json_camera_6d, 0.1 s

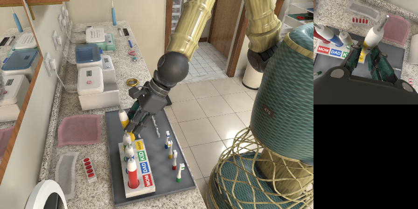R -78 64 692, -53 72 44, -23 -63 74, 25. Camera 1428, 1 -77 -63
{"arm": {"position": [-0.078, 0.064, 0.692], "rotation": [-0.814, -0.294, -0.501, -0.231, -0.628, 0.743], "gripper": 0.025}}

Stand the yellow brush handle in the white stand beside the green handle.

{"arm": {"position": [-0.079, 0.075, 0.687], "rotation": [-0.733, -0.391, -0.556, -0.228, -0.629, 0.743], "gripper": 0.000}}
